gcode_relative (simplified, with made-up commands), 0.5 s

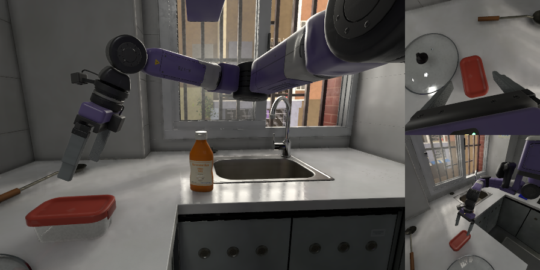R 547 473 169, -2 44 -90, 100 5 0, 110. Camera 120 217 307, 98 -4 -18, -4 -100 -1

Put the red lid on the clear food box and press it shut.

G91 G1 X0.5 Y-1.5 Z3.2
